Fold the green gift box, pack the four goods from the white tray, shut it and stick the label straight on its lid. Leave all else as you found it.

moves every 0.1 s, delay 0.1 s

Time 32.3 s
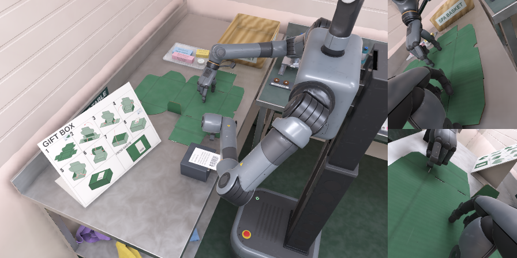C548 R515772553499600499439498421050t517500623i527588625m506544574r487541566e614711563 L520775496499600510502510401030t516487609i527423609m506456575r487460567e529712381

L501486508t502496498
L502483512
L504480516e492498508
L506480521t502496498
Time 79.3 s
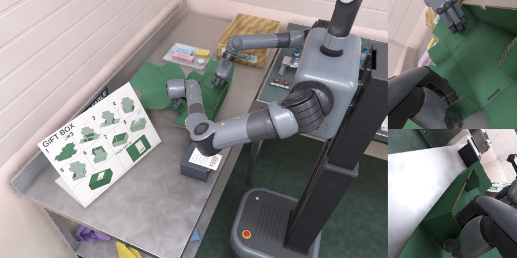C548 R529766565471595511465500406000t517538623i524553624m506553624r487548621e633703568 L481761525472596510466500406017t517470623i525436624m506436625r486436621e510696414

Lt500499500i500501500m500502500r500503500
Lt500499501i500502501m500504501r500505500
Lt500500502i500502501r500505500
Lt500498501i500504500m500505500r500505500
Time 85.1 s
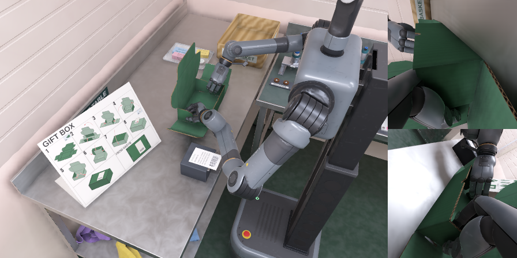C548 R524767556471595513460500408006t516533624i524554625m506556624r487552621e631706567 L494769512425560528466501406000t516462623i524446624m506447625r487447621e539723391

Rt500499500m500505501
Rt500502500i500502500m500501501r500502500
R500490500t501496500i501506500m500506500r500504500
R501476500t500490500i501511500m500511500r499509500
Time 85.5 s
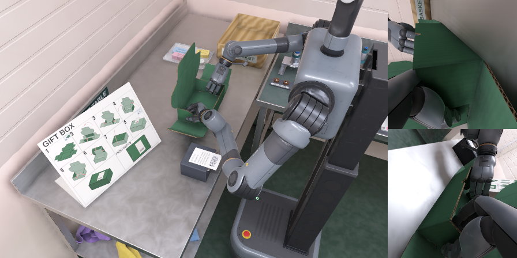C548 R524767556471595513460500408016t516530624i525562625m506563625r486564621e631706567 L494769512425560528466501406000t516462623i524446624m506447625r487447621e539723391

R503464501t500485500i501516500m500515500r499511500 L498510497500500502500
R504458504t500482500i502517500m500517500r499516500
R506464516499501498500t500482500i502518500m500518500r499515501
R509476532498501497500t500482500i502517500m500518500r498517500
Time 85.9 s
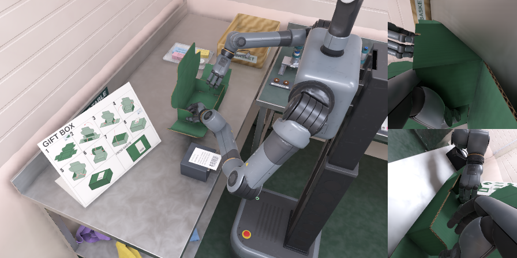C548 R526752556471595513460500408045t517516624i526578625m506577625r485576621e634700570 L494769512425560528466501406000t516462623i524446624m506447625r487447621e539723391

R511486544498501496500r499514500
R512491548498502496500r499509499
R512496549497502495500
R511501550496501493500
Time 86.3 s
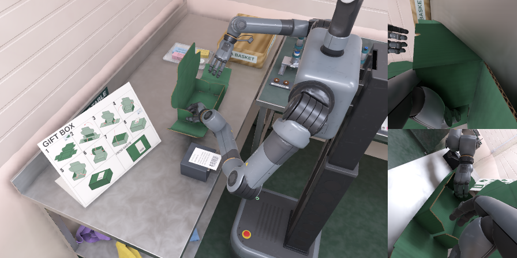C548 R531745573476596511458500409079t516499624i528594625m506595625r483594621e635694573 L494769512425560528466500406000t516462623i524446624m506447625r487447621e538723391

R510507550495500492500
R510511550494500492500
R510513550494500492500
R510513550495500492500
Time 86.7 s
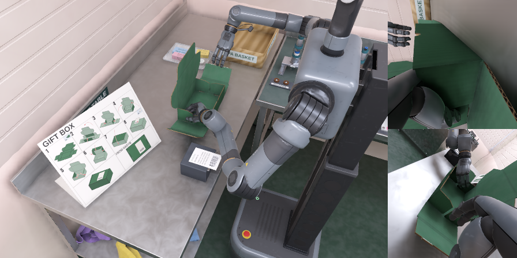C548 R537747594486599503458497409080t516498624i528595625m506595625r483595621e627693575 L494769512425560528466501406000t516462623i524446624m506447625r487447621e538723391

R509511545496500493500
R507509537497500494500
R504506523498500496500
R501503509
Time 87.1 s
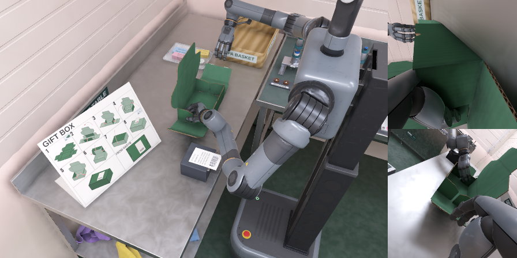C548 R541751613496600496458494410080t516498624i528595625m506595625r483595621e610691577 L494769512425560528466500406000t516462623i524446624m506447625r487447621e538723391

L497509497
R499501501501500499500
R499501501
Lt502490497
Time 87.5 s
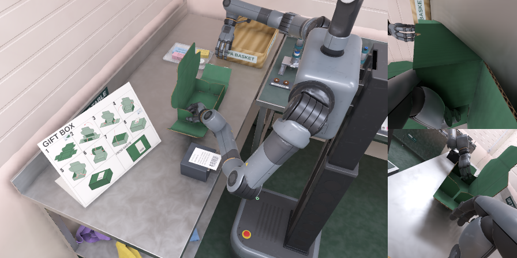C548 R542752615497600495458494410080t516498624i528595625m506595625r483595621e606690577 L494769512425560528466500406000t516462623i524446624m506447625r487447621e538723391

R499511500 Lt503480492i499510496m500507497r500503499
R499525500 Lt505469485i499517492m500510495r500504498
R498535499 Lt506465481i498519490m500512494r500505498
R498538498
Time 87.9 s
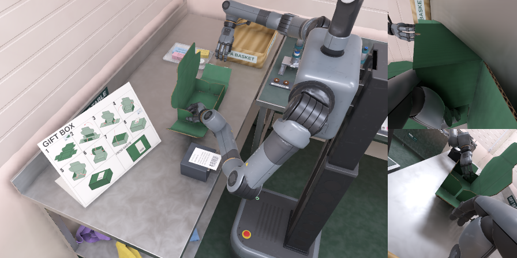C548 R542757615498600495458494410080t516498624i528595625m506595625r483595621e604691576 L494769512425560528466500406000t515461623i524447624m506447625r487447621e538723391

R496531492
R493520485t500499500i500499500m500499500r500499500
R492504483501501500500t500503500i500495500m500495500r500495500
R492489481500501500500
